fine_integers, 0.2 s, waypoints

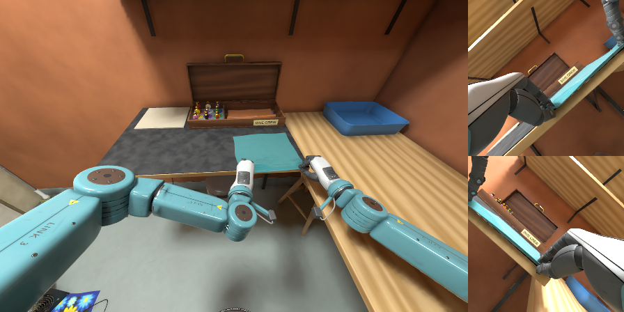R 556 -274 9, 70 10 -71, 70 10 71, 0, tips 15 39 125, 22 52 126, 4 54 127. L 552 -66 9, 70 -9 -71, -70 9 -71, 0, tips 15 -39 124, 20 -51 125, 5 -51 124. Base. Head -3 43. Camera 185 -4 426, 73 -4 -68, -5 -100 0
55586,-27425,939,16410,19028,7904,0,1511,3902,12524,2152,5154,12604,433,5415,12711,55207,-6628,906,-16578,18877,-7802,0,1546,-3854,12376,2013,-5126,12535,456,-5135,12378,0,0,0,-508,7499

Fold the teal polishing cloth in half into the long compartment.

55474,-27427,1860,16418,19048,7890,0,1710,5894,11759,1950,3772,12064,468,4481,12257,55199,-6634,2010,-16585,18872,-7807,0,1717,-5278,11849,1972,-4041,12085,474,-4967,12291,-2,-1,-1,-509,7475
